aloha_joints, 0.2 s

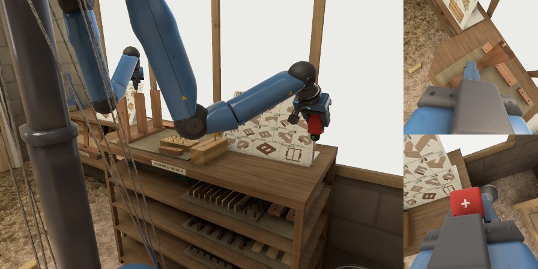R joints 32 9 106 25 -78 -33, 574 -416 230, 71 6 -71, 8 -100 0, 46. L joints 34 6 125 -17 -93 20, 430 530 292, 33 57 -75, 87 -49 0, 0. Torso joints 772. Base. Camera -261 -782 455, 63 72 -30, 74 -67 -3
[0.597, 0.096, 2.185, -0.295, -1.615, 0.346, 0.00, 0.558, 0.164, 1.853, 0.445, -1.361, -0.579, 0.49, 0.772, 0.000, 0.000, 0.000]

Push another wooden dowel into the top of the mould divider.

[0.603, 0.078, 2.133, -0.285, -1.575, 0.358, 0.00, 0.549, 0.166, 1.857, 0.436, -1.365, -0.569, 0.39, 0.771, 0.000, 0.000, 0.000]
